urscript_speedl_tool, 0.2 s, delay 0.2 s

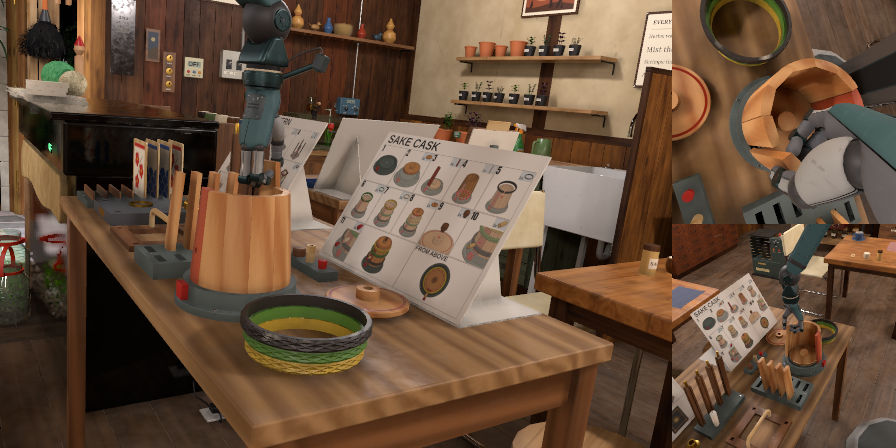R -87 127 990, 28 80 53, -38 60 -71, 5, tips 19 53 119, 23 72 99, 5 74 105. Base. Camera 323, 2 20 98, 100 -9 0

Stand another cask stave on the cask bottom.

speedl(in_tool([0.009, 0.015, -0.001, 0.00, -0.02, -0.03]), a=5)
rq_move(255)
set_thumb([0.000, 0.000, 0.000])
set_index([0.000, 0.000, 0.000])
set_middle([0.000, 0.000, 0.000])
set_base([0.000, 0.000, 0.00])
